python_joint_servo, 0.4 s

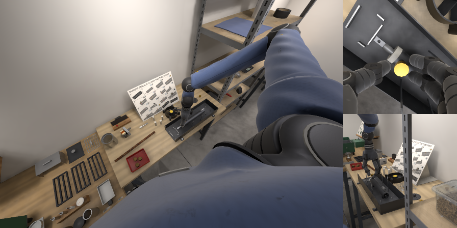R joints 90 55 -126 124 -59 -19 -166, 524 -326 928, 0 0 -100, 77 -64 0, 30, tips 0 -27 176, 15 25 178, -15 26 178. Torso joints 920. Base. Head -24 55. Camera 123 -38 1725, 52 -23 -82, -41 -91 0
arm.servo_j([1.576, 0.955, -2.205, 2.163, -1.030, -0.338, -2.904])
arm.gripper.move(0.030)
arm.move_thumb(0.000, -0.027, 0.176)
arm.move_index(0.015, 0.025, 0.178)
arm.move_middle(-0.015, 0.026, 0.178)
torso.move(0.920)
base.move(0.000, 0.000, 0.000)
head.move(-0.417, 0.957)

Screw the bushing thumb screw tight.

arm.servo_j([1.576, 0.955, -2.205, 2.163, -1.030, -0.338, -2.901])
arm.gripper.move(0.016)
arm.move_thumb(0.000, -0.018, 0.176)
arm.move_index(0.015, 0.017, 0.178)
arm.move_middle(-0.015, 0.020, 0.178)
